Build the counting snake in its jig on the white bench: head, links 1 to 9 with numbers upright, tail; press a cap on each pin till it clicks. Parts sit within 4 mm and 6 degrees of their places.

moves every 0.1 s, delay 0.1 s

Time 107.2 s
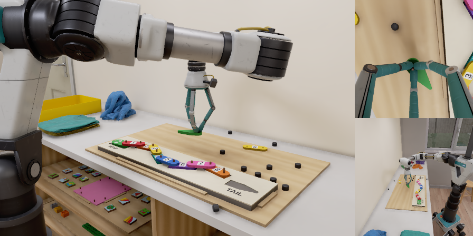C515 R518577504500600501402500482002t500491699i505503699m493504699e548509422

R510499456500452500500
R510498457500452500500
R510498457500452500500
R510498457499452500500
R511498457500452500500
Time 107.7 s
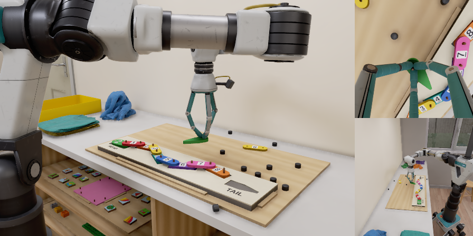C515 R522577487500600501433500426002t500491699i505503699m493504699e550498404

R511498457500452500500
R511499457500452500500e491463459
R510499457499452500500e490465459
R511499457499453500500e488466459
R511498457500453500500e485466460
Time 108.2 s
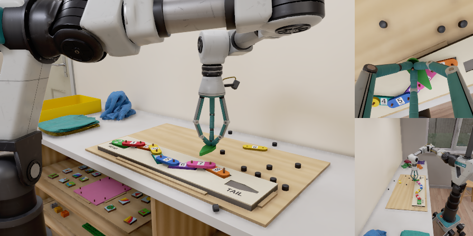C515 R526577470500600500493500400002t500491699i505503699m493504699e547484388

R511499456500452500500t500506498i494496497m506495497
R510499457500452500500t500507498i493496497m507494497
R510499457500452500500i492495497
R511500457500452500500m508494497
R510502457500452500500
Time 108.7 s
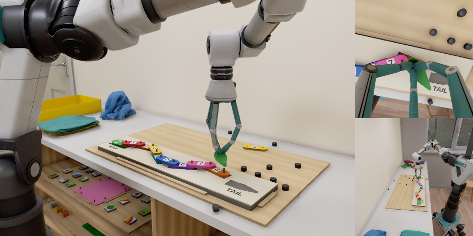C515 R531577453500600500555500416001t500491699i504503699m493503699e540470373

R510506457499452500500i493495497e479483470
R510511459499454500500
R509514464499460500500
R507514471500468500500
R504511481500479500500
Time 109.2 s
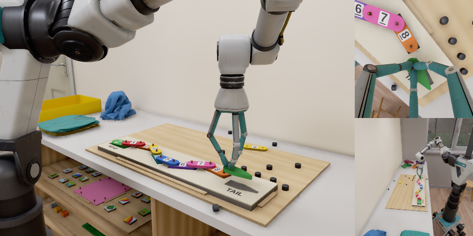C515 R535581437500600499593500463001t500491699i504502699m493503699e532463361

R502508490500488500500
R500504496
hold
hold
hold
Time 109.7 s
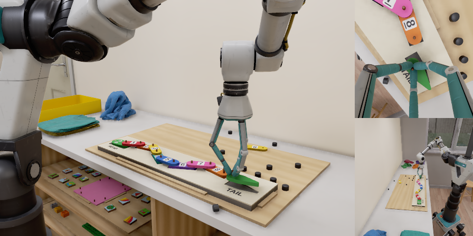C515 R536584433500600499597500477001t500491699i504502699m493503699e530462359

R498500501503504497500
R498502501506507495500
R498504501506507495500
R499507500
R499508500502502498500
R499510500
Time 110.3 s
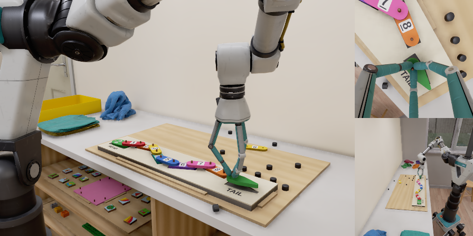C515 R536585434505600505596497471001t500491699i504502699m493503699e529461358

R499508500
R498506500
R499503500
hold
hold
